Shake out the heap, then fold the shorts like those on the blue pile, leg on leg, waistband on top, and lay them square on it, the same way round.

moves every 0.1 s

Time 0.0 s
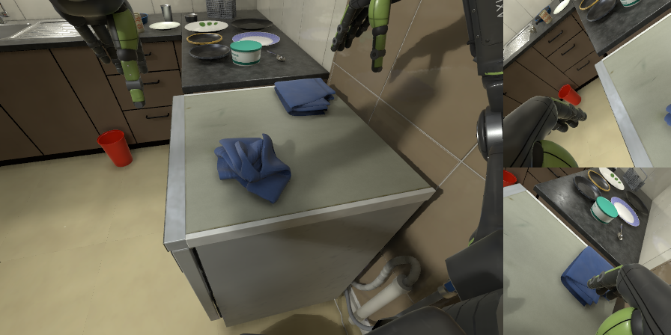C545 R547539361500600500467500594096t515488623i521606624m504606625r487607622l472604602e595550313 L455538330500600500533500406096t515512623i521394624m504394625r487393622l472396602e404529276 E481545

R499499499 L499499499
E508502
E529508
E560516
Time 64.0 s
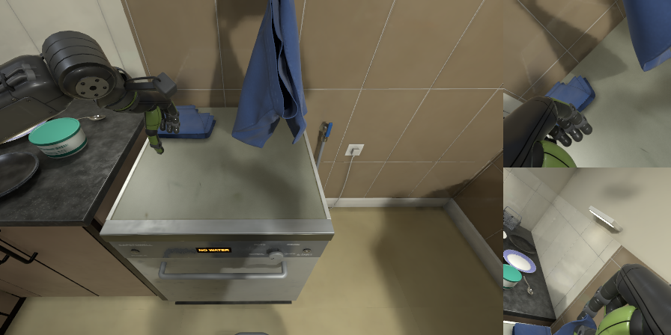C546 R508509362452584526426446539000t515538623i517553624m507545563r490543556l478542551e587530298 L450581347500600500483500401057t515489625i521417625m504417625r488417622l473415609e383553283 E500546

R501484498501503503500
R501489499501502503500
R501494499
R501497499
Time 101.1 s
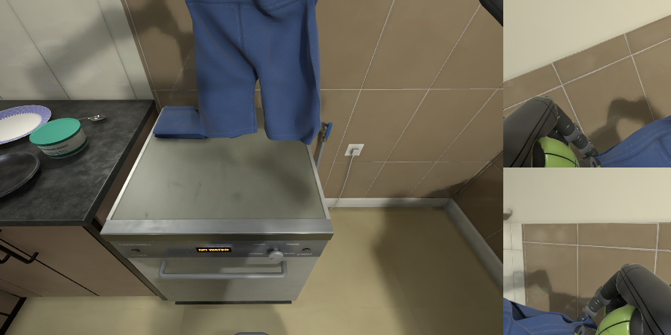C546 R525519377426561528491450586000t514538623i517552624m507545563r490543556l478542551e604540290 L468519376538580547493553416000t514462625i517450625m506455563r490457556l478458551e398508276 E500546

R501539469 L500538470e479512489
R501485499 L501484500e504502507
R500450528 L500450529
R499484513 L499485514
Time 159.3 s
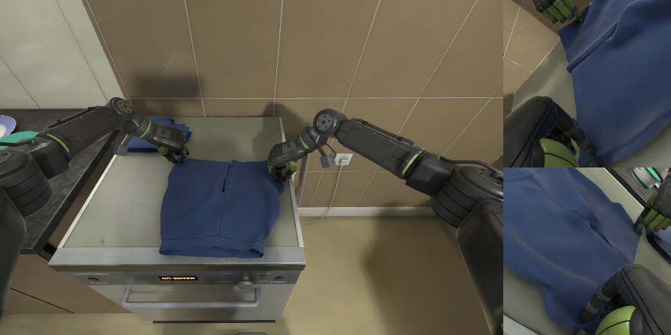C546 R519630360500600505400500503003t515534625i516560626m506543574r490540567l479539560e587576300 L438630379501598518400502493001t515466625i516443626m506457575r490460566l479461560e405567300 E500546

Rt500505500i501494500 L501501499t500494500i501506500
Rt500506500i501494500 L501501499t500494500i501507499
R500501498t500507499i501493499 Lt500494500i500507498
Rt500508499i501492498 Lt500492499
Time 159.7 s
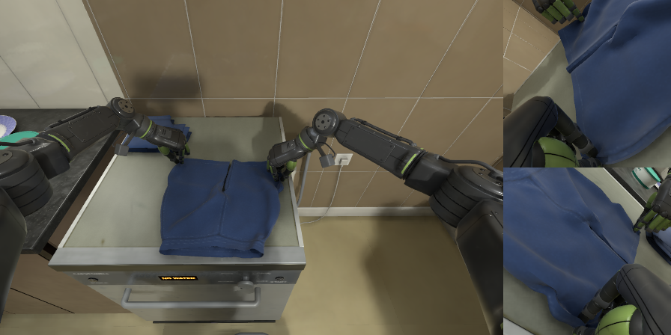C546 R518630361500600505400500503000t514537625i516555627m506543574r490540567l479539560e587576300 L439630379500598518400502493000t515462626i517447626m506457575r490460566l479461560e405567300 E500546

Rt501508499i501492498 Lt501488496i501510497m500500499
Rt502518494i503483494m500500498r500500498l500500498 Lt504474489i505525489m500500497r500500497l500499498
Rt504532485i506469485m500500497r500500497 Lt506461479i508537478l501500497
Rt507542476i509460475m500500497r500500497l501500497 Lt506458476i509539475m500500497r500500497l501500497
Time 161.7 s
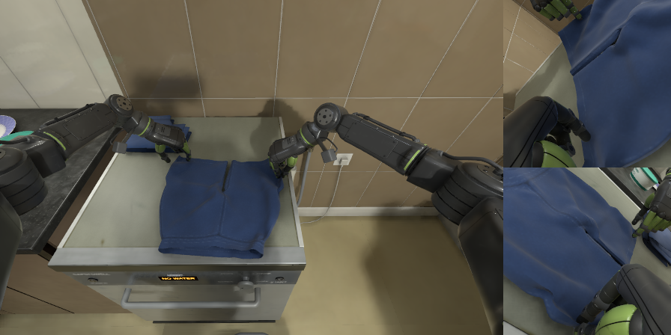C546 R519626361500600505400500503000t514539625i517552626m506545563r490543556l478542551e587575300 L439628379500598517400502493033t517488624i515424626m506456573r491460564l479461559e404566299 E500546

R503488501 L500492499499500500500t499495500m500501501r500500502
R503488501 L500491499497500500500i500501500m500501501
R503487502 L500490498496500500500t499497500
R504485503 L499489498496500500500
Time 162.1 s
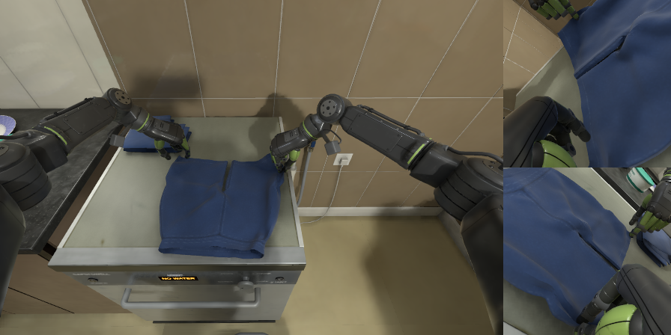C546 R520621362500600505400500503000t514539625i517552626m506545563r490543556l478542551e587572300 L438624378500599513400501493027t515482624i515425625m506456574r491460565l479461559e406565300 E500546

R504486503i509461475 L497489498496500500500r499500501
R504488503 L498490497496500500500
R504490502 L498492497497500501500
R503491501 L499493497498500501500
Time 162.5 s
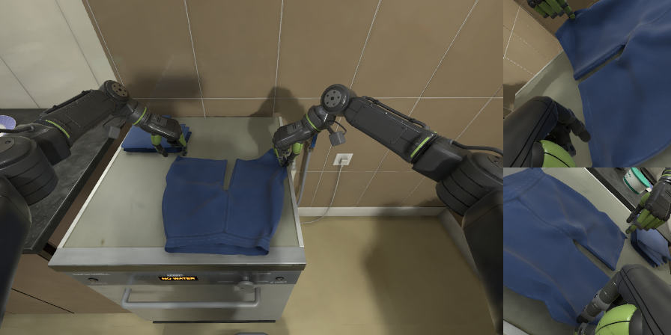C546 R521616363500600505400500503000t514539625i517552626m506545563r490543556l478542551e587570301 L437621378500600508400500493026t515482624i515425626m506457574r490460566l479461559e409563302 E500546

R502494500 L500495498499500500500
hold
hold
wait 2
Lt500501500i500499500m500500501
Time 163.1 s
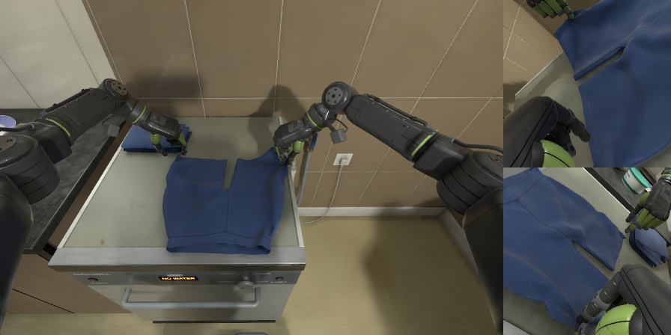C546 R522615364500600505400500503000t514539625i517552626m506545563r490543556l478542551e587570301 L437620378500600507400501493026t515482624i515425626m506457574r490460566l479461559e409563302 E500546

Lt500507501i501491501m500499510
Lt500518501i502481501m499491531
Lt500525500i506478500m499463547
Lt500522498i506481498m501442537
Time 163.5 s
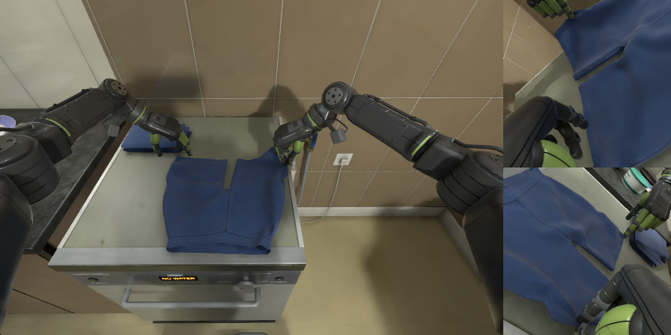C546 R522615364500600505400500503000t514539625i517552626m506545563r490543556l478542551e587570301 L437620378500600507400501493071t515504625i519402626m505434619r490460566l479461559e409563302 E500546

Li506489497m501456517
Lm501473501
Lm500489499
Li500499500
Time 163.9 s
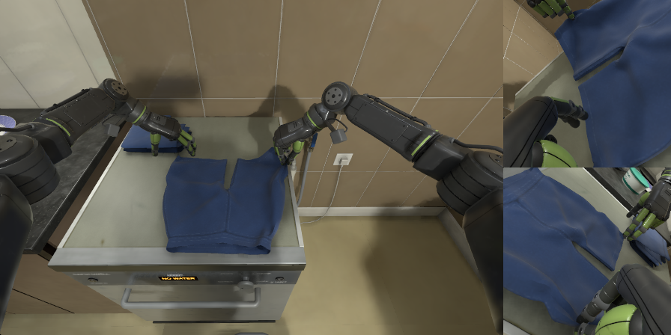C546 R522615364500600505400500503000t514539625i517552626m506545563r490543556l478542551e587570301 L437620378500600507400501493096t515512623i524395624m506396625r490460566l479461559e409563302 E500546

L500499498t500489501i500516501m500512500
Lt500484501m500512500
Lt500486501i500513501m500511500
L500500498t500489500i500512500m500512500
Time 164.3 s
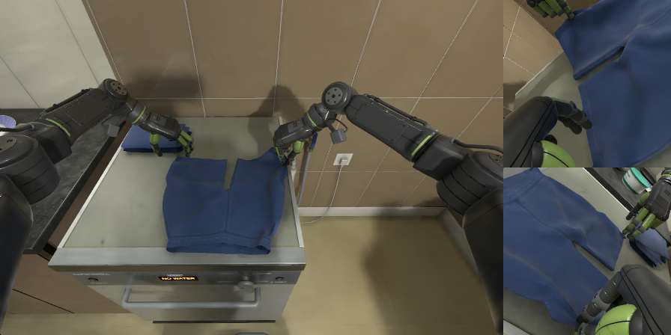C546 R522615364500600505400500503000t514539625i517552626m506545563r490543556l478542551e587570301 L437621378500600507400501493071t515496625i524412626m506408625r490460566l479461559e409563302 E500546

Lt500487500i500512500m500512500
L499500497t500488500i500511500m500512500
L499500497500501500500t500489500i500511500m500512500
L499501498t500491500i500505500m500511500
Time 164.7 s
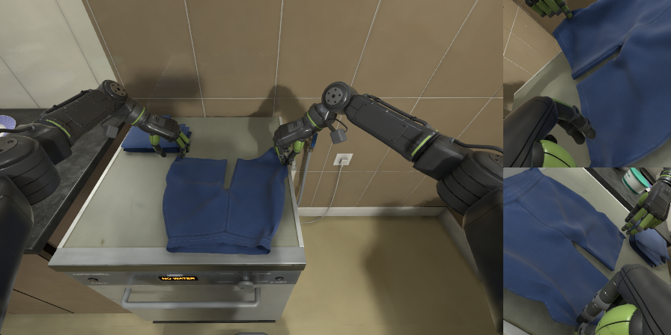C546 R522615364500600505400500503000t514539625i517552626m506545563r490543556l478542551e587570301 L436621378500600507400501493040t515482625i524427626m506425626r490460566l479461559e409563302 E500546

L500500498t500498500i500505500m500505500
L499500498t500497500i500502500m500504500
L498501497500501501500t500498499i500503499m500502499
L499501497t501490498i500505499m500506498r500499498l500500498
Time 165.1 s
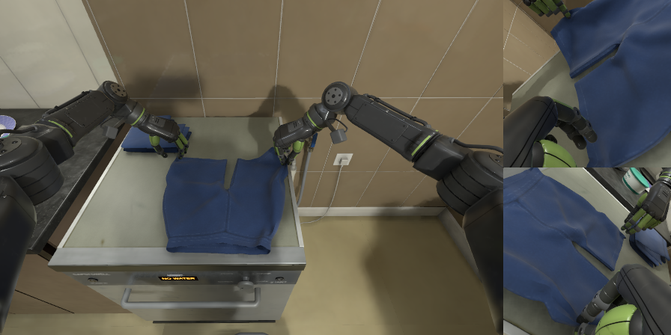C546 R522615364500600505400500503000t514539625i517552626m506545563r490543556l478542551e587570301 L435622378500600507400500494033t515478624i524430625m506430625r490460566l479461559e410564303 E500546

L499501497t500498500i500499500m501500500r500499500l500500501
L499501498i500498501l500500501
L499501498499501500500m500498501r500500501
L499500498
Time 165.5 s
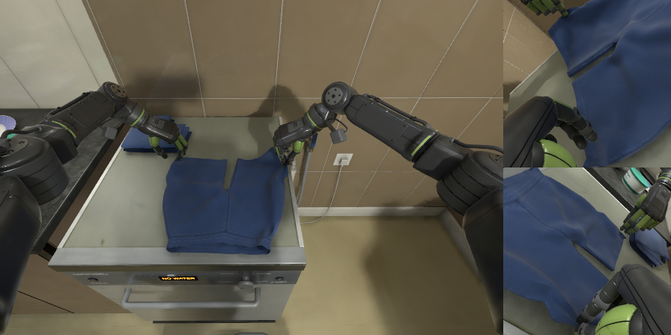C546 R522615364500600505400500503000t514539625i517552626m506545563r490543556l478542551e587570301 L435623378500600506400500495030t515476624i524430626m506430625r490460566l478461560e412564303 E500546

L500500497t500501500
L499500497
hold
hold
hold
